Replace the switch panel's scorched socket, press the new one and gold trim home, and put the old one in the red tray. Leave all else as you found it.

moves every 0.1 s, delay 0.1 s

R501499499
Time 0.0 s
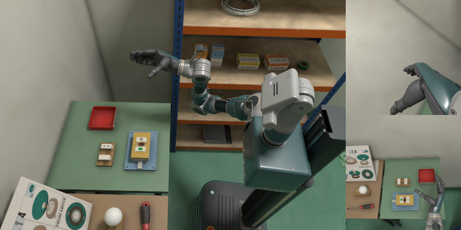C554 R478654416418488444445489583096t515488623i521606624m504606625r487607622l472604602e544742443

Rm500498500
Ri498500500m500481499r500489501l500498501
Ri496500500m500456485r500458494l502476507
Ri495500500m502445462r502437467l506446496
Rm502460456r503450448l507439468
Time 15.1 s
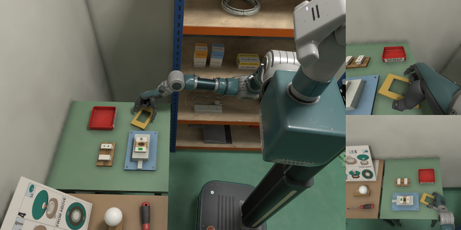C554 R474736425476582449410500543055t515498624i515595625m506543569r490541560l478540554e590708439

R501481484493495503500r500499505l501499504e499500500
R501487485494495503500r500499503
R501491489495497502500t500501500r500500502l500500501
R501496493r500500501l500500501
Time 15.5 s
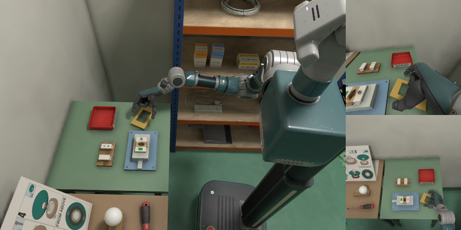C554 R474729418476577440407500537055t515498624i515594626m506543574r490540565l479539559e590708439

hold
hold
hold
R501495491500499501500t500506500i500495500
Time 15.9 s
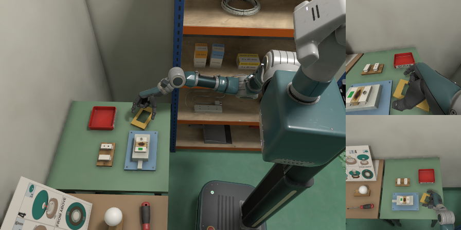C554 R474728417476576439407501537055t515499624i515594626m506543574r490540566l479539559e589708439

R501490482500498501500t500511500i500489500
R501486473499495500500t500512500i500489500
R500486466497492500500t500511500i500489500
R499490461496488501500t500504500i500495500
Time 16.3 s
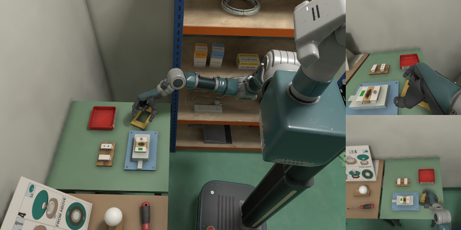C554 R474724409479575437405500532038t515510624i515583626m506543574r490540566l479539559e588709438

R499495459497485501500t502524496i502476496m500500498r500500498l500501498
R499499459498484501500t500501500i500497500m500500501r499500500l501500500
R500503459499485501500t500499500i500499500m500500501r500500501l500500501
R501510465501489500500t499493501i499508501r500500501
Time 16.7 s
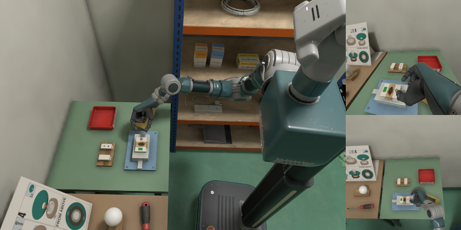C554 R473722391493572431401500511019t515522624i516570625m506543574r490540565l479539559e581709437

R501515473503494500500
R501514484503498500500
R501513492502499500500
R501511498
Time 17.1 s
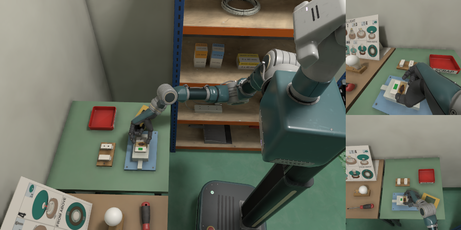C554 R474728382499574433400500502026t515518624i515575625m506543574r490540566l478539560e577711433

R501509499
R501508499
R501507499
hold
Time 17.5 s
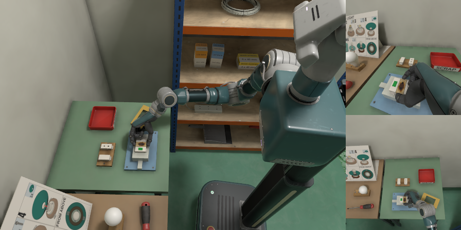C554 R474732382499574433400500502027t515518624i515576625m506543574r490540566l478539560e578711432

hold
Rt500503500i500501500
Rt500505500
hold
Rt500511499i500489499l501500499
R500501499t503533489i504467490m500500497r500500497l501500498
Rt506551475i508450475l501500497
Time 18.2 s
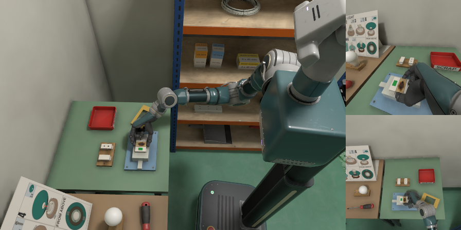C554 R474733382499574433400500502024t516520624i515575625m506543574r490540566l479539559e578711432

Rt507556468i509448469m500500497r500500497
R500500499t507557468i509446468m500500497r500500497l501500497
R499498499t507555469i509445468m500500497r500500497
R498497500t507552470i510442468m500500497r500500497l500500498
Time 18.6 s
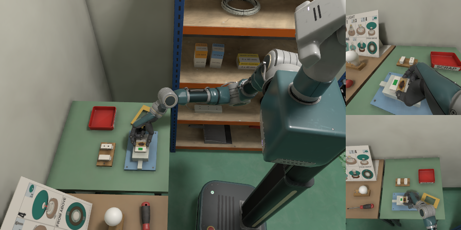C554 R475733382499574433400500502020t516525624i515577624m506544570r490540562l479539556e578711432

R497495501i510441467m500500497r500500497l500500498
R497493501
R497492501t507550471m500500497r500501497l500501498
R497490501
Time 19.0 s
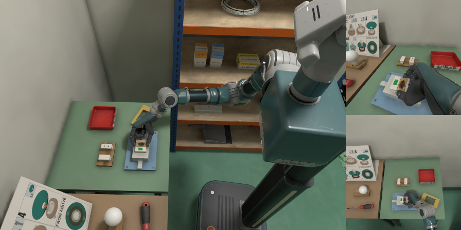C554 R475732382500574433400501501020t515526623i515578624m506544566r490540559l479539553e578711432

R496488502
R496487502m500501498r499501499l500501499
R497485502
R497483502
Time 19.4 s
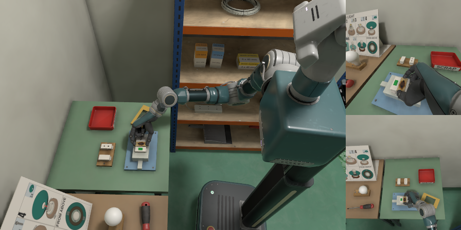C554 R475731382501574433400502501020t515526623i514578624m506544564r490541557l478541552e578711432

R497485502m500501499r500502499l500501499
R498486499t505543476i511439468
R499484498500501501500t503534483i510441475m500501498r500501498l500501499
R496483503498503501500t501526488i508446482m500501498r500501498l500501498
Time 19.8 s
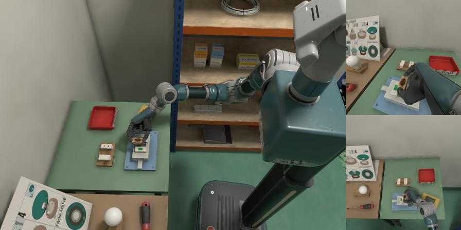C554 R473725382499574433400500502017t517532622i514584623m506545562r490543556l478542551e576710433

R490485509497506501500t500519493i507452488
R483490516496509500500t499514495i506458491
R477495521495512500500t500519494i506462491m500499501l500500501
R472497525495514501500t501528491i505470491r500500501
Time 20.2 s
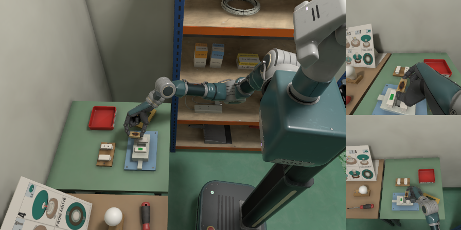C554 R467719387491571430401500513024t515521624i514573625m506546561r490544554l478543549e574710433

R469498528496516501500t502532490i504473492l501499501
R466500530498516500500
R465502531500515500500t504536487i504466488m500500501
R464504531501513500500t505541484i505461484
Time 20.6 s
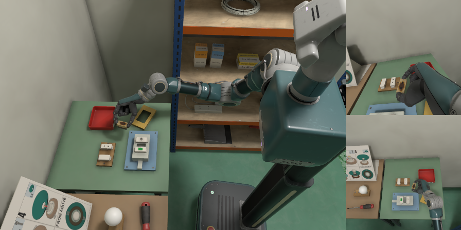C554 R452719401475567430406501535023t514521624i516574625m506545562r490544555l478542550e569710431

R464506530501511500500t506546480i507456480l500500501
R466509529501509500500t507550475i509451475
R469511526501506500500t508554470i510447470
R476510520t508554469i510444466
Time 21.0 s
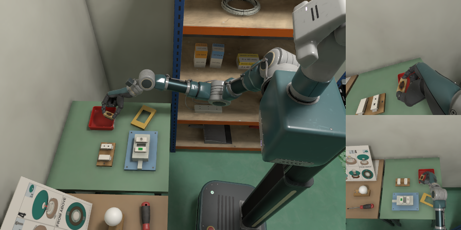C554 R435723416465568435413501549020t514527623i515579625m506545562r490544555l478542551e555706429

R482508515501502501500t507549472i510439465
R489505509t507543475i511435465
R495502505t506535481i510436472l500500499
R499500501t504528487i508441479m500501498r500501498l500501498
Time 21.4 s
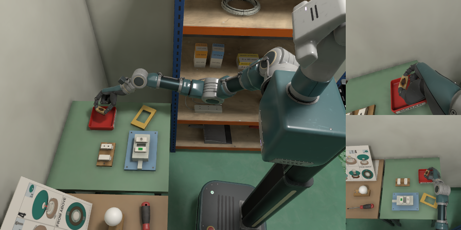C554 R429726421463568436413500550016t514534622i515586623m506545562r490544555l478542551e551703429

R500500500t503522491i507447485
Rt502514495i506455490
Rt502515495i505458491r499500500l501500501
Rt502523493i502465491m500499501r499500501
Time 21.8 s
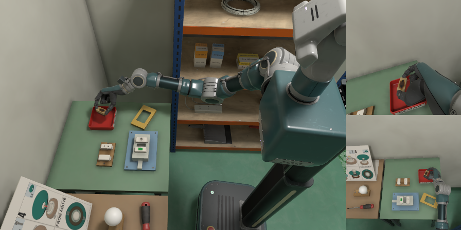C554 R429726421463568437413500550023t514523624i520575625m506546561r490544554l477543549e550703429

Rt504531490i499472491l501499501
R501500498t504530491i502475493
R500504495502500499500t504526493i502478494m500500501
R499509492504500498500t503523494i502480495
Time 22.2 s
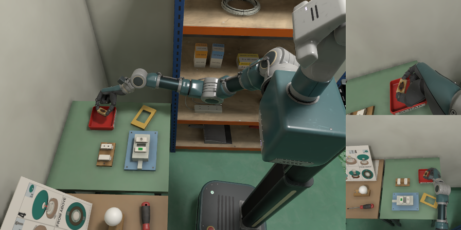C554 R429727421463568437413500550023t514521624i515574625m506545562r489544555l478542550e550703429

R497516489505500497500t503521495i502481495
R496521487505500497500t503520496i502482496r500499501
R497521489503500498500t502519496i502483496
R499516493502500499500t501518496i502484497
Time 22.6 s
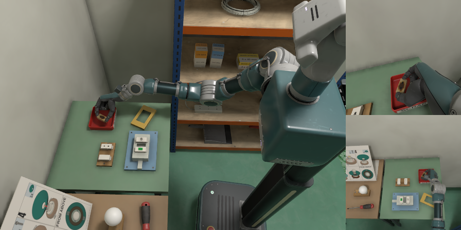C554 R427736416466574441413500550024t516521625i515574625m506545562r490543556l478542550e547703425

R501510497
R501504499t501517496i502485497
hold
Rt501516497
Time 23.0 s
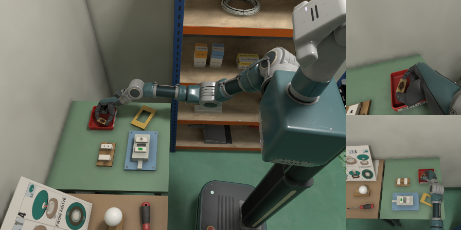C554 R427739416467574442413500550024t515521624i515574625m506545562r490543556l478542550e547703424

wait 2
Rt501508499i501492499
R501498499t500501500i500501500
Rt500499500
R501497499t500499500i500502500
R501496499t500498500i500501500
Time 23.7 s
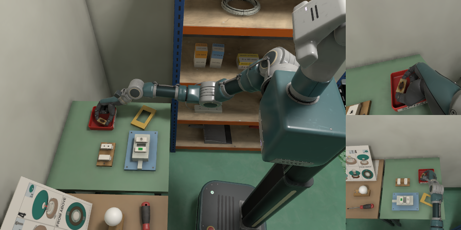C554 R427738416467574442413500550026t515519625i515576626m506545562r490543556l478542550e547703424

R501495499t500498500i500502500
R501491499t500491500i500508500m500499504r500498503l501498502
R501487499t500490500i500508500m500499506r501497504l501498505
R502482497499498501500m500500506r500498506l500499504
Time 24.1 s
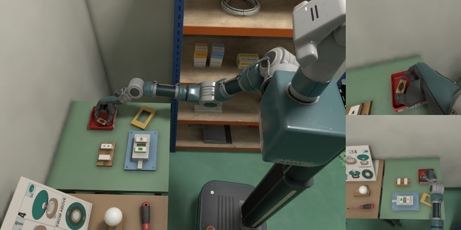C554 R427736416467574442413500550034t515514625i515582626m506545565r490541558l478541552e547703425

R502480495497495501500m500500506l500501504
R503484491496492501500m500500505l500499504
R505488487495489502500m500499505r500500502l501499504
R506493484495486502500r500500502
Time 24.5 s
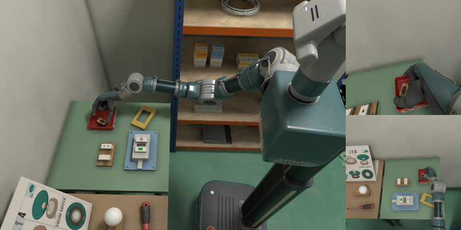C554 R427729414470572438410501544041t515508625i515585626m506544571r490540562l478540557e547702427

R506495482496485502500r500500502
R507497479497484502500r500500502l500500501
R508498477498483501500
R509499474499485500500
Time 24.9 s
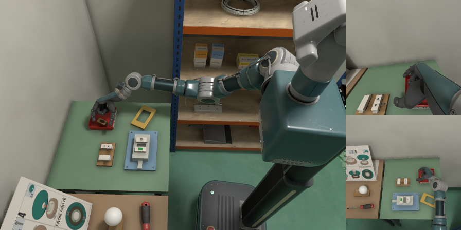C554 R430727406483567428403500524041t515508625i515585626m506544574r490540565l479539559e545700428

R509501472500487500500
R510503473500491500500
R508503477500495500500
R506502485500497500500
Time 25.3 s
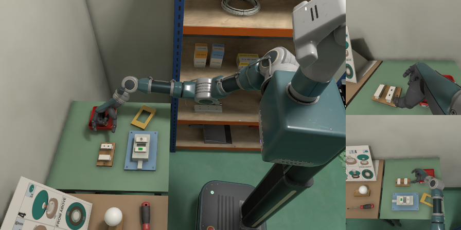C554 R434728395497567426400500505041t515508625i515585626m506544574r490540566l478539560e542700425

R504501492
hold
hold
hold
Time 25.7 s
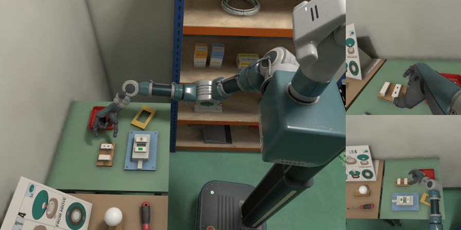C554 R436729391499567425400500502041t515508625i515585626m506544574r490540566l478539560e543701424

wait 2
R501501496503500500500
R501504492506500500500
R501509487509500500500
R501513484511500500500
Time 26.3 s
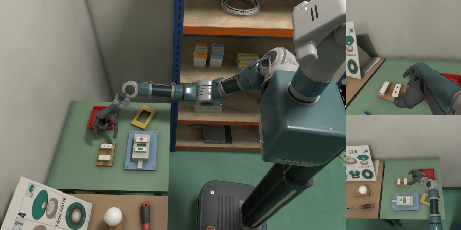C554 R436730390499570428400500502041t515508625i515585626m506544574r490540566l478539560e543701424

R501516484509500500500
R501517486506500500500
R501514492
R501508497
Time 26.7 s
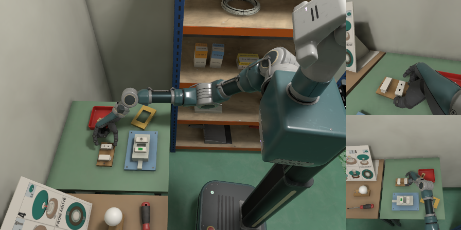C554 R436737384499578437400500502041t515508625i515585626m506544574r490540566l478539560e543702421

hold
hold
R501499499501500500500
hold
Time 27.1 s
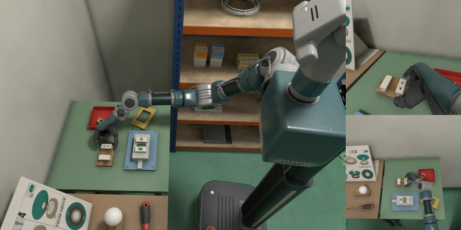C554 R436739383499578438400500502041t515508625i515585626m506544574r490540566l478539560e543702420

hold
Rt500501500i500498500
Rt500504500i500496500
Ri500496500
Ri500495500
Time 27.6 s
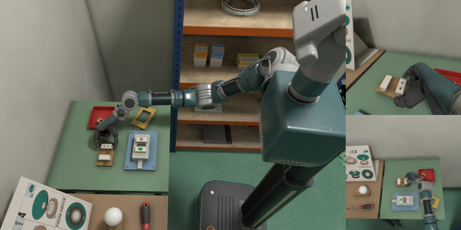C554 R436739383499579439400501502038t515510625i515582626m506544574r490540566l478539560e543702420

Rt500503500i500495500
Rt500503500i500495500
Rt500503500i500495500
Rt500504500i500495500
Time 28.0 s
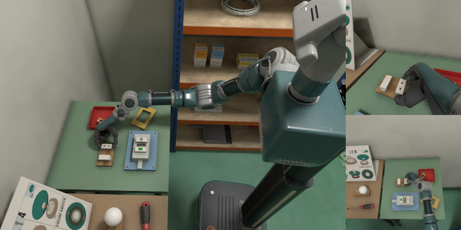C554 R436739383499579439400501502032t515513625i515577626m506544574r490540566l478539560e543702420

Rt500504500i500499500
Rt500504500
Rt500505500
Rt500505500
Rt500505499i500494499
Rt501516496i502482496m500500497r500501498l501500498
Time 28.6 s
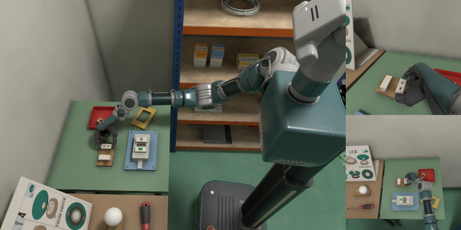C554 R436739383499579439400500502026t515518625i515576626m506544574r490540566l478539560e543702420

Rt502527493i504471492r500500497
Rt502531491i504469490m500500497r500500497l501500497
R501499499t502531491m500500497r500500497
R501495499t502524494i502477494m500500497r500500497l501500497
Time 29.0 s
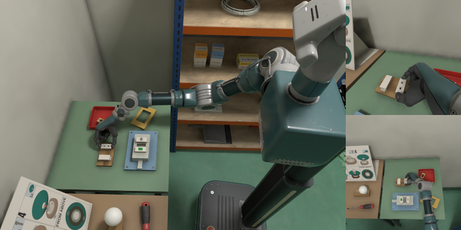C554 R436739383499579439400501502023t515520624i516573625m506544571r490540563l479539557e543702420

R501491499t501515497i501485497m500500497r500500497
R501487499t501514497i501486497m500500497r500500497l500500498
R501484499m500500497r500501497l500500498
R502479499m500500497l500500498
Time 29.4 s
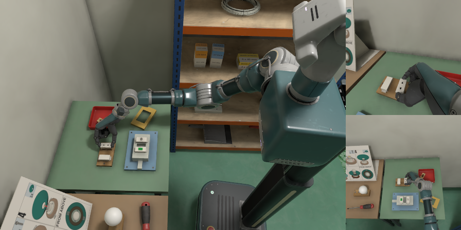C554 R436736383499579439400501502023t515520624i515573625m506544568r490540560l479539554e543702421

R504475500498500501500
R511472500495500501500m500501498r500501498l500501499
R521471500492500500500
R533478499490500500500
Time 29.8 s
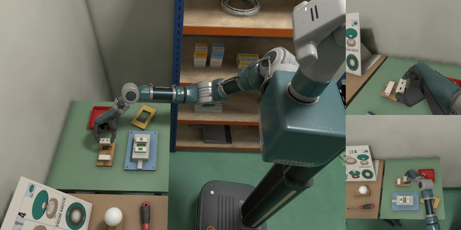C554 R438726383498577436400500502024t515520624i515573625m506544564r490541557l479540553e544702423

R542487499490500500500t501516497i502484497m500501499r499501499l500501499
R547495498t502519496i503481496
R546498498500500500500t502522495i503478495m500500499r500502499l500501499
R543501497505500500500t502525494i503475493r500501500
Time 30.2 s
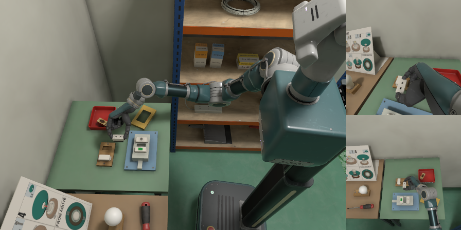C554 R454719383498569427400500503024t515520624i515573625m506545563r490542556l478541551e559708428

R539503496509499499500t502528492i503472491
R530506497509499499500t503531491i505469490
R520509498508499500500
R511510498505499500500t502528492i504473491
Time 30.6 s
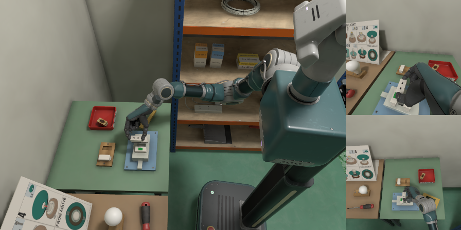C554 R471720382498576435400500503024t515520624i514573625m506545562r490543556l478541551e572710432

R505508498t501520496i500481495r500501499
R502508499t501514497i499486497
R501508499i502486497
R500506499
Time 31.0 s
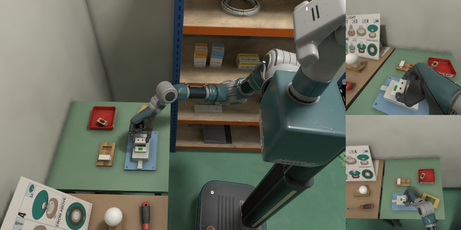C554 R474725382499579438400500502024t515520624i515573625m506545562r490544555l478542551e575710433

R500504499
R501502499
hold
hold
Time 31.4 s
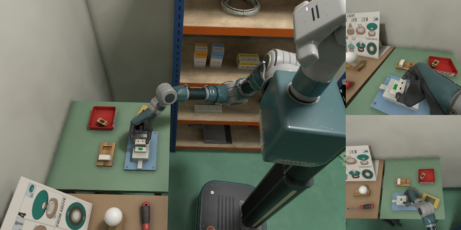C554 R473727382499579438400500502024t515520624i515573625m506545562r490544555l478542551e576711432

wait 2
R501501499501501500500
R501502499
R502504498500501499500
R501505499
